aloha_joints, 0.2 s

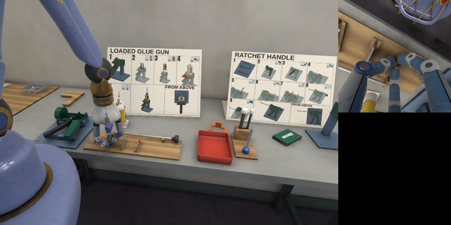R joints 5 24 -26 140 30 21 -136, 315 -141 19, -1 0 -100, 19 98 0, 7, tips 0 -7 146, 13 7 147, -12 6 147. Torso joints 475. Base. Camera -222 -314 443, 86 -5 -50, -4 -100 2
[0.088, 0.416, -0.454, 2.449, 0.521, 0.366, -2.382, 0.05, 0.000, -0.007, 0.146, 0.013, 0.007, 0.147, -0.012, 0.006, 0.147, 0.475, 0.000, 0.000, 0.000]

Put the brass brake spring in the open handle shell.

[0.088, 0.416, -0.454, 2.449, 0.521, 0.366, -2.381, 0.00, 0.000, -0.006, 0.146, 0.009, 0.005, 0.145, -0.008, 0.005, 0.145, 0.475, 0.000, 0.000, 0.000]
